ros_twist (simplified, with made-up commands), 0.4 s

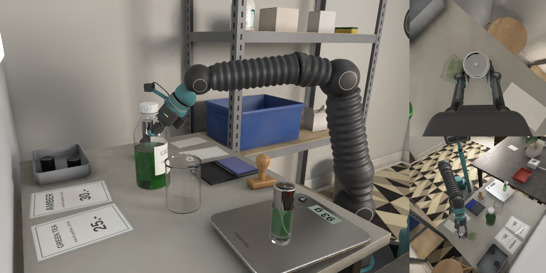R 677 170 37, 65 0 -76, 0 -100 0, 30. Camera 310 950 317, 23 -92 -30, -97 -25 1

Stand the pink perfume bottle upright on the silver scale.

twist: {linear: {x: -0.083, y: 0.048, z: 0.080}, angular: {x: 0.00, y: 0.00, z: 0.14}}
gripper: {position: 0.001}
